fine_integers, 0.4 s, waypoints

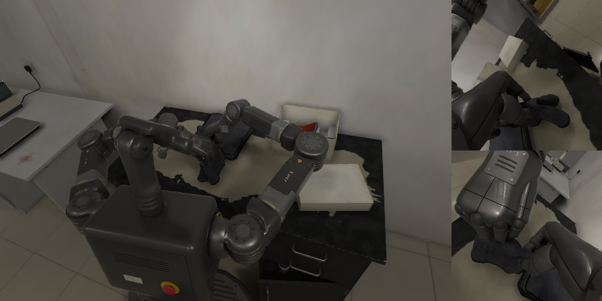R 514 -11 135, -9 3 -100, 12 99 2, 3, tips 16 29 125, 17 51 125, 7 44 64, -10 42 57, -22 42 52. L 431 0 137, 23 -5 -97, 12 99 -2, 2, tips 13 -30 125, 18 -50 125, 6 -45 64, -11 -43 57, -21 -41 52. Base. Camera -209 -303 870, 68 23 -70, 22 -97 -10
51449,-1115,13503,-1872,-30480,-314,340,1565,2904,12488,1738,5053,12542,652,4435,6411,-1015,4235,5696,-2150,4173,5177,43085,17,13683,1785,29046,-504,224,1280,-3026,12520,1805,-5030,12540,631,-4469,6373,-1050,-4281,5703,-2149,-4111,5152,0,0,0

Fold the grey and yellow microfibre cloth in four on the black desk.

51446,-1120,13484,-1864,-30482,-300,0,1561,4074,12269,1875,4002,12166,650,4432,6418,-1029,4231,5686,-2144,4093,5118,43109,133,13683,1786,29050,-519,0,1530,-4313,12220,1820,-3920,12091,633,-4468,6383,-1069,-4295,5703,-2097,-4103,5142,-2,-4,2
